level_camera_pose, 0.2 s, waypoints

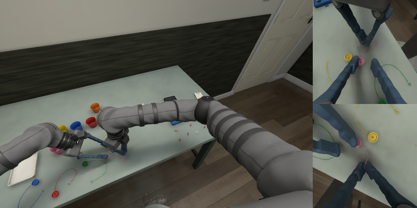R -160 614 279, -2 100 0, 41 1 91, 0. L -240 600 275, 62 77 13, -6 22 -97, 32. Camera 648, 0 72 69, 100 0 0
R460653320498600500541501591000 L440650319562577513494522403032

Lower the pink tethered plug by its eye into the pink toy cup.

R459650319493600499559505580000 L433650308557577529531513406032
